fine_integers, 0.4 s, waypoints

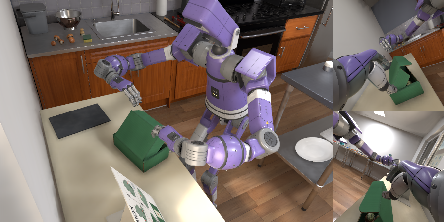R 451 -138 1090, -18 57 -80, 9 82 57, 35, tips 15 21 124, 21 72 125, 4 72 125, -12 73 122. L 495 108 1051, -15 -51 -85, -2 86 -51, 68, tips 15 -5 125, 21 -88 126, 4 -88 125, -12 -89 122. Base. Camera 1028 643 1772, -56 -57 -60, -73 68 5
45078,-13794,109005,-468,-28050,-8906,3549,1496,2123,12445,2095,7160,12492,407,7184,12526,-1242,7324,12192,49493,10808,105135,-303,-28857,7932,6810,1482,-512,12465,2102,-8818,12569,393,-8826,12519,-1229,-8918,12181,0,0,0

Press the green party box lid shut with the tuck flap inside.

44828,-10397,109180,-4830,-28813,-7175,3613,1494,2161,12430,2094,7285,12519,407,7275,12506,-1243,7313,12193,51052,12094,105136,3374,-30122,5607,6846,1462,-484,12462,2105,-8837,12568,395,-8844,12521,-1227,-8936,12181,-2,4,-1
